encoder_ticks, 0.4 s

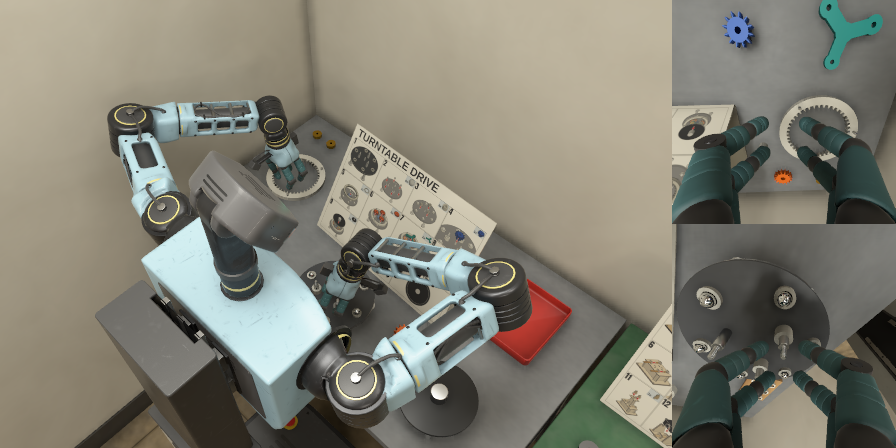R joints 98 18 -114 120 -86 49 67, 278 49 97, -17 29 -94, -87 -50 0, 30, tips 19 -23 131, 19 23 131, -19 18 130, -19 -18 130. L joints 101 78 -113 107 87 -72 -66, 453 375 117, 10 -2 -99, 10 100 -1, 31, tips 18 23 131, 19 -24 131, -19 -23 131, -19 23 131. Torso joints 670. Base. Camera -205 -506 1310, 42 45 -79, 70 -71 -4
3163,2253,748,3412,1066,2606,2807,30,19,-23,131,19,23,131,-19,18,130,-19,-18,130,3192,2932,768,3266,3033,1231,1299,31,18,23,131,19,-24,131,-19,-23,131,-19,23,131,670,0,0,2048

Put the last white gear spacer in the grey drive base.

3225,2359,749,3458,1112,2677,2735,30,19,-22,131,19,24,131,-19,22,131,-19,-22,131,3111,2784,794,2952,3169,1370,845,30,18,24,131,19,-23,131,-19,-23,131,-19,23,131,674,0,0,2048
